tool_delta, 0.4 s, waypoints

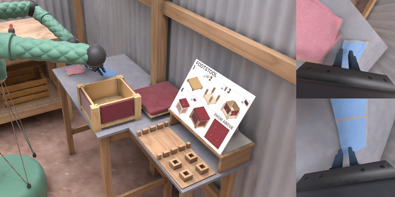R -309 1070 2048, 32 89 33, 57 -46 68, 18. L -435 1069 2169, 32 89 33, 60 -46 65, 18. Base. Camera 1103, 0 53 85, 100 -1 0

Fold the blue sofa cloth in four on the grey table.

R499502474 L499502474 B500500500
